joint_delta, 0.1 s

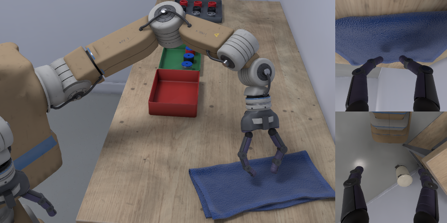R joints 128 -12 -87 90 -84 34 105, 283 22 968, 0 0 -100, 0 100 0, 126, tips 0 -74 146, 0 74 147. L joints -27 119 18 73 -49 38 -11, 471 555 948, 44 -23 -87, 46 89 0, 36, tips 0 27 146, 0 -26 146. Torso joints 390. Camera 851 -51 1603, -63 51 -58, 63 78 0

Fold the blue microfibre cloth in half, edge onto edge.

L498494503510503487509499t500501500i500500500
